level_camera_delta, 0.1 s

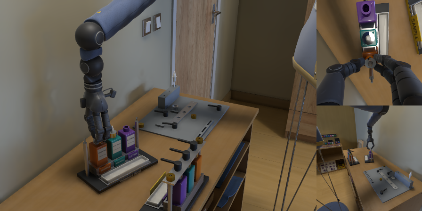R -212 677 1170, 1 100 0, 58 0 -82, 21, tips 0 -22 176, 15 21 178, -15 23 178. Base. Camera 841, 0 43 90, 100 -1 0

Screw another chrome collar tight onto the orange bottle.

R501500499500548500485t500508497i500494498m500491498 B500500500
